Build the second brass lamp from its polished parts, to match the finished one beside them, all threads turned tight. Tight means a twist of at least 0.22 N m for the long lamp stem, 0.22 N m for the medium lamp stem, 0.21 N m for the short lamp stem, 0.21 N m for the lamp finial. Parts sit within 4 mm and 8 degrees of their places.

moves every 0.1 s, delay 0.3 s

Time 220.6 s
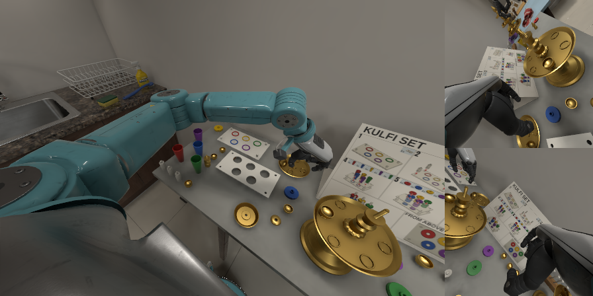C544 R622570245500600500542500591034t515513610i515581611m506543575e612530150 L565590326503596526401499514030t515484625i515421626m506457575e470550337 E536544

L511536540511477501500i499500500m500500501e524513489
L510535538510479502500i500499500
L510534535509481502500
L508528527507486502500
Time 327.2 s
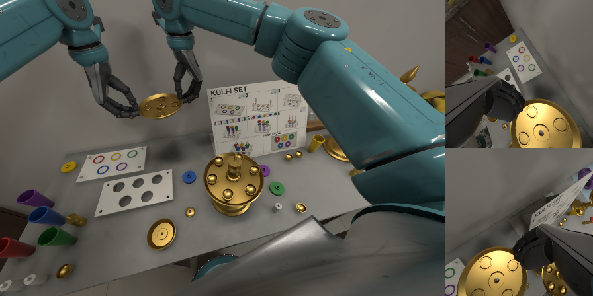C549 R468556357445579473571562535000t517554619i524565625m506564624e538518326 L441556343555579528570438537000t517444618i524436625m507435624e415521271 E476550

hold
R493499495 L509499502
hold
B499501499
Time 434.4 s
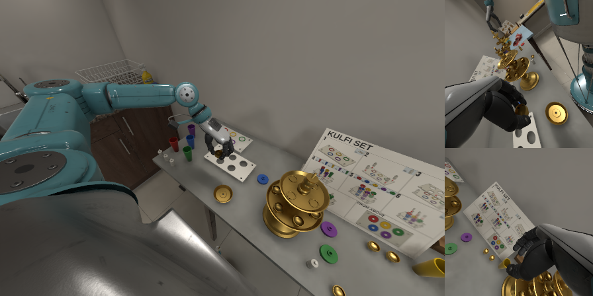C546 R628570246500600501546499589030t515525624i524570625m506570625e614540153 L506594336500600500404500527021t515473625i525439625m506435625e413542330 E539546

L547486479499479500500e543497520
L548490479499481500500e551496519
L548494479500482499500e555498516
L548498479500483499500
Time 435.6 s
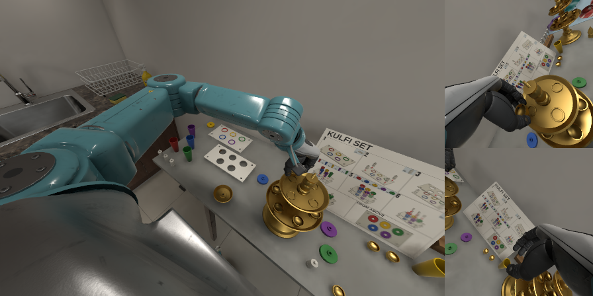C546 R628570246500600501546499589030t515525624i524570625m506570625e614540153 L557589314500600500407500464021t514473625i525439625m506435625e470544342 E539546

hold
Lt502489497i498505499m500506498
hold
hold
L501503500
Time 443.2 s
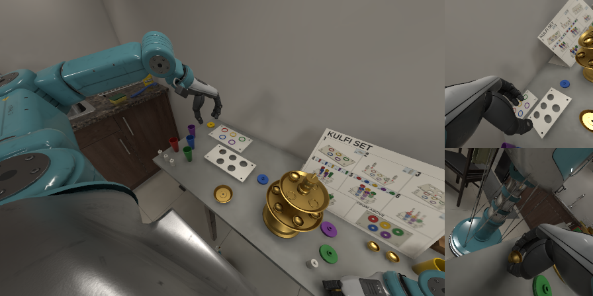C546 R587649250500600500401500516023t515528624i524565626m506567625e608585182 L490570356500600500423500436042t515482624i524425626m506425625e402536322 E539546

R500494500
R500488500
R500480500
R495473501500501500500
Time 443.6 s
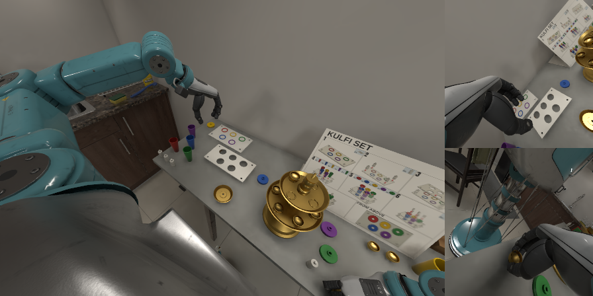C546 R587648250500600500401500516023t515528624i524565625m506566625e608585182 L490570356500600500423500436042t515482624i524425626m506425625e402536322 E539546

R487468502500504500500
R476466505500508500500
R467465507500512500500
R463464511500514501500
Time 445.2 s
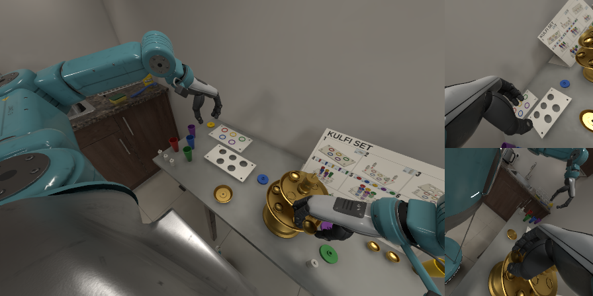C546 R551588285500600500433500574023t515528624i524565625m506566625e608578219 L490570356500600500423500436042t515482624i524425626m506425625e402536322 E539546

R503506526501505500500 L500500500
R503505514
hold
R501501501
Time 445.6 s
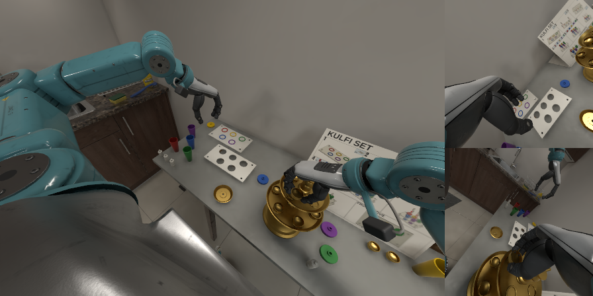C546 R551589299500600500441500580023t515528624i524565625m506566625e604575230 L490570356500600500423500436042t515482624i524425626m506425625e402536322 E539546

hold
hold
hold
R500503500
R500506500
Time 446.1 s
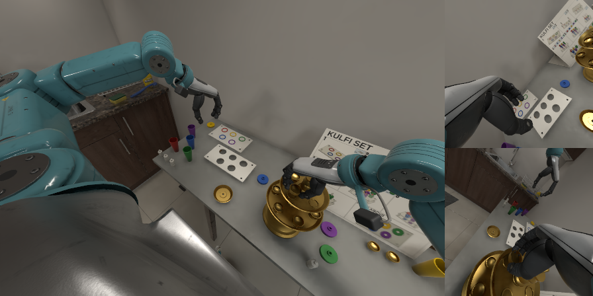C546 R552589300500600500441500581023t515528624i524565625m506566625e603576230 L490570356500600500423500436042t515482624i524425626m506425625e402536322 E539546

R500508500
R500508500
R500507500
R500506500
hold
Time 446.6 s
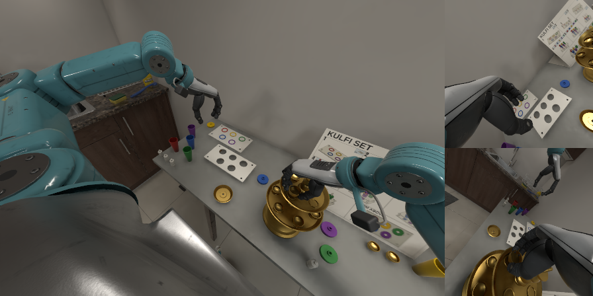C546 R552592300500600500441500581023t515528624i524565625m506566625e603577229 L490570356500600500423500436042t515482624i524425626m506425625e402536322 E539546

hold
hold
E492500
E472502
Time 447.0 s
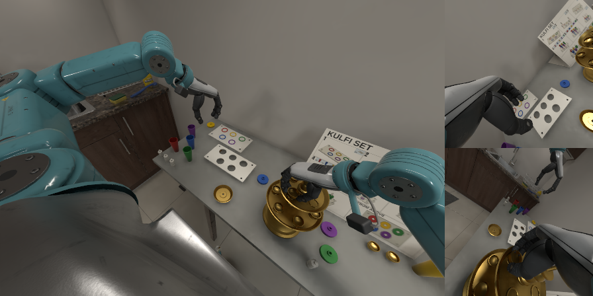C546 R552594300500600500441500581023t515528624i524565625m506566625e603578229 L490570356500600500423500436042t515482624i524425626m506425625e402536322 E539546

E441503
E408505
E381506
E364507
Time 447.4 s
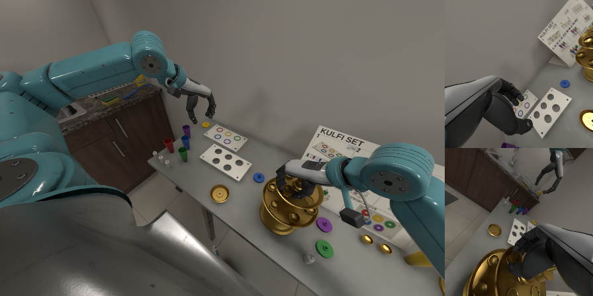C546 R544594305500600500433500574023t515528624i524565625m506566625e602578239 L477570354500600500430500428042t515482624i524425626m506425625e393536311 E533546

E359507
E365507
E384506
E413504
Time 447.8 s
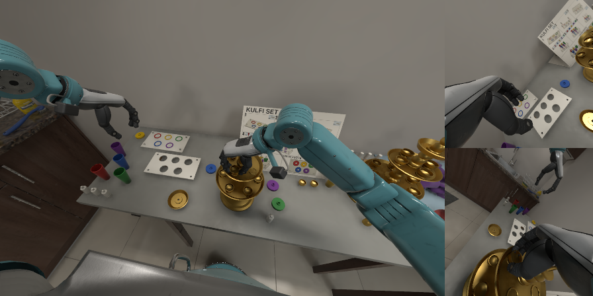C548 R498593316500600500404500527023t515528624i524565625m506566625e582577291 L415569322500600500479500402042t515482624i524425626m506425625e367536242 E501548

E449502
hold
hold
hold
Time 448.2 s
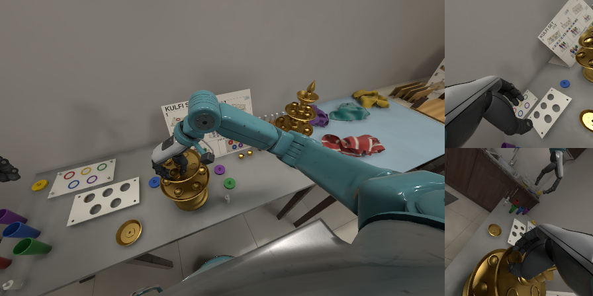C549 R462593306500600500401500483023t515528624i524565625m506566625e548577320 L384569276500600500523500403042t515482624i524425626m506425625e375535183 E475549

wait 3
Rt501508498i499495499m500496499
Rt500503500i500498500m500499500
Rt500499500i500501500m500501500
Rt500499500i500501500m500501500
Rt500499500i500502500m500502500
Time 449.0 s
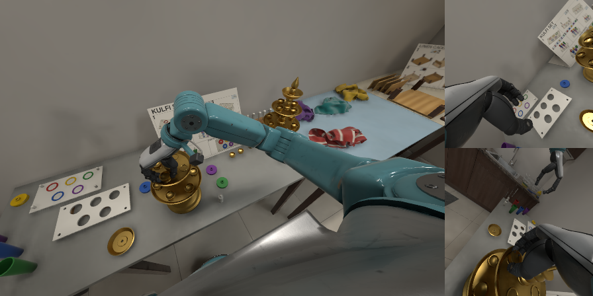C549 R460593306500600500402500482024t515527624i524565626m506566625e547577321 L383569274500600500524500403042t515482624i524425626m506425625e376535181 E474549

Rt500498500i500503500m500503500
Rt500494500i500507500m500506500
Rt500493500i500508500m500506500
Ri500508500
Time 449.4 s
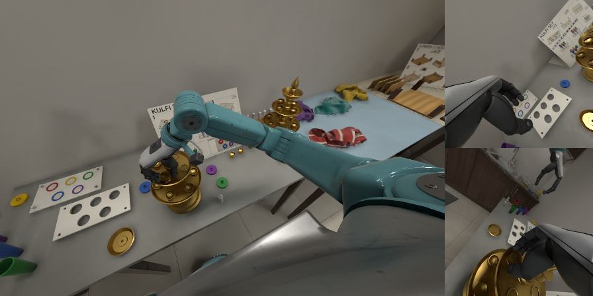C549 R460593306500600500402500482028t515525625i524567626m506569625e547577321 L383569274500600500524500403042t515482624i524425626m506425625e376535181 E474549

Ri500507500m500502500
Ri500506500
Ri500506500
R500500500
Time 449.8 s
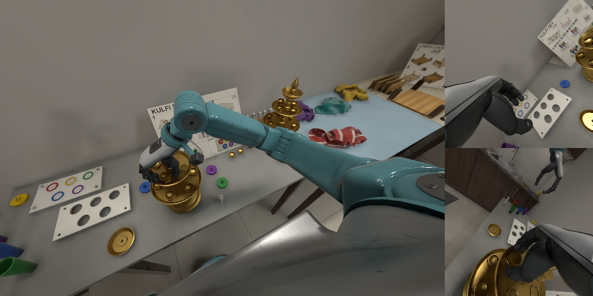C549 R460593306500600500402500482040t515519625i524573625m506575625e547577321 L383569274500600500524500403042t515482624i524425626m506425625e376535181 E474549

R500494500
R500487499i501504500
R503477496i501500500
R508471494500501500500i500497500
R516474489500502500500
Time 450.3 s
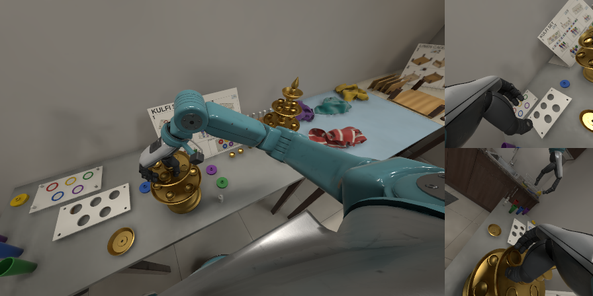C549 R461591306500600500402500482043t515518625i523579625m506575625e546576322 L383569274500600500524500403042t515482624i524425626m506425625e376535181 E474549

R523482486500502499500i500497500
R530493493500503499500
R536504504500503500500
R541515515499503500500
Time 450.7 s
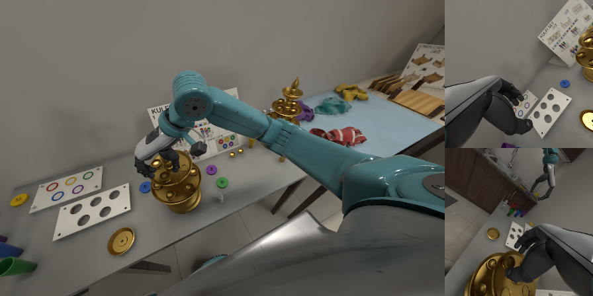C549 R467580301500600500401500484042t515518625i524576625m506575625e547571324 L383569274500600500524500403042t515482624i524425626m506425625e376535181 E474549

R542521522499503499500
R540524525500504499500
R539526527500504500500
R539526528500503500500
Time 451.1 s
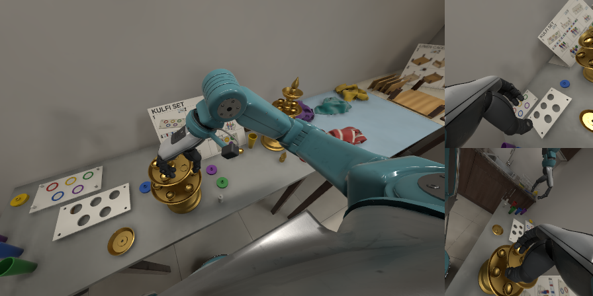C549 R481583305500600500401500488042t515518625i524575625m506575625e567574322 L383569274500600500524500403042t515482624i524425626m506425625e376535181 E474549

R539526528500503499500
R538526528500503499500
R537527528500504500500
R535528530500504500500
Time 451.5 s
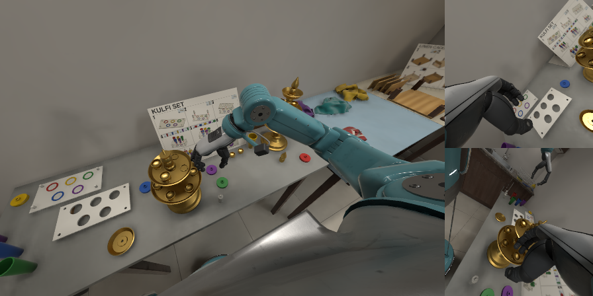C549 R500596318500600500400500494042t515518625i524575625m506575625e590574314 L383568274500600500524500403042t515482624i524425626m506425625e376535181 E474549

R531530533500503500500
R523532536501503500500
R516533539501504499500
R508533541500503499500
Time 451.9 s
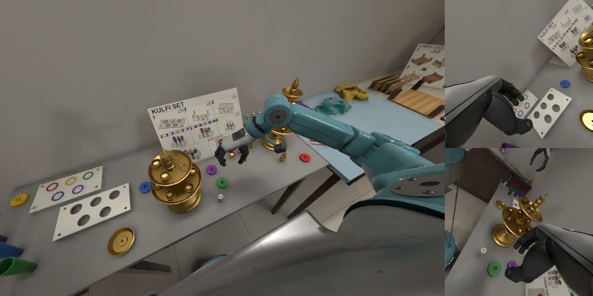C549 R515608332500600499400500499042t515518625i524575625m506575625e604570306 L383568274500600500524500403042t515482624i524425626m506425625e376535181 E474549

R501534541500503500500
R495533542501503500500
R491532541501503500500
R489530539
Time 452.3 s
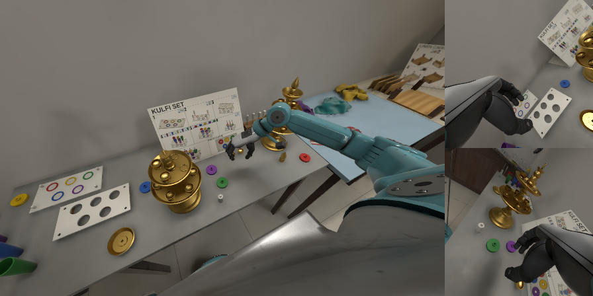C549 R520620347500600499400500503042t515518625i524575625m506575625e599575307 L383569274500600500524500403042t515482624i524425626m506425625e376535181 E474549

R490527535501502499500
R492520526501502499500
R494512516
R497504507
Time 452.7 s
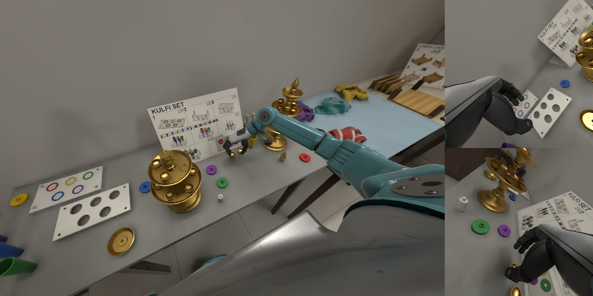C549 R517636365500600499400500507042t515518625i524575625m506575625e585581312 L383569274500600500524500403042t515482624i524425626m506425625e376535181 E474549

hold
hold
hold
hold
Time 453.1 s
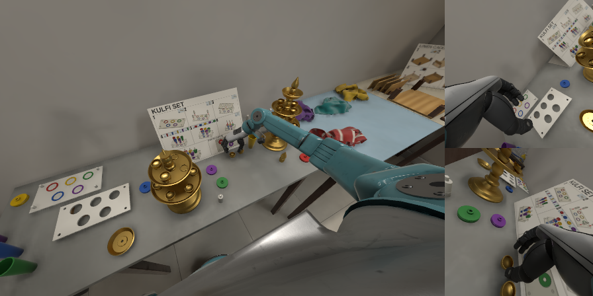C549 R515639370500600500400500508042t515518625i524575625m506575625e580582314 L383569274500600500524500403042t515482624i524425626m506425625e376535181 E474549

R499505501i500501500m500501500
R499510501
R500516500
R500519500
